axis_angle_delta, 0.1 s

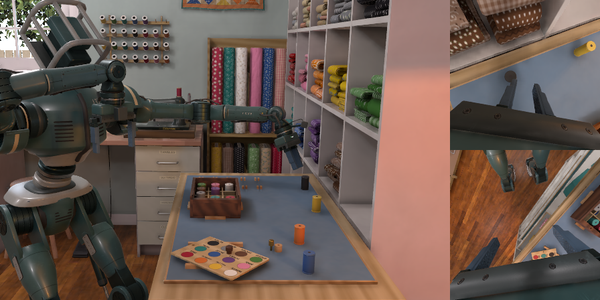R 350 -39 267, 0 0 -100, 0 100 0, 110. L 516 666 108, 45 6 -89, 13 -99 0, 33. Base. Camera 1464 -849 560, -64 74 -22, 75 66 1

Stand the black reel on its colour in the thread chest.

right position: 0.0 0.0 0.0
left position: 0.2 2.9 -0.7; rotation: -0.01 -0.98 0.22 2.3
base: 0.0 0.0 0.0
